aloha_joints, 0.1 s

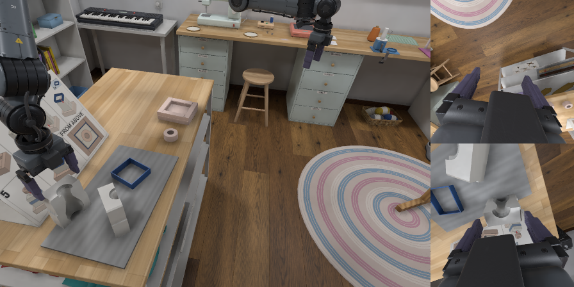R joints 65 69 -123 55 -35 20 79, 326 -688 992, 0 0 -100, 18 -98 0, 94. L joints 26 2 4 74 0 -100 -5, 577 289 1091, 0 0 -100, 0 -100 0, 94. Torso joints 717. Base. Camera 902 -793 1526, -45 61 -66, 78 63 5
[0.456, 0.036, 0.071, 1.283, 0.003, -1.741, -0.082, 1.00, 1.127, 1.204, -2.145, 0.969, -0.615, 0.350, 1.385, 1.00, 0.717, 0.000, 0.000, 0.000]

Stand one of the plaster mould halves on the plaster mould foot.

[0.456, 0.036, 0.071, 1.282, 0.003, -1.739, -0.082, 1.00, 1.083, 1.208, -2.070, 0.959, -0.645, 0.335, 1.354, 1.00, 0.718, 0.000, 0.000, 0.000]
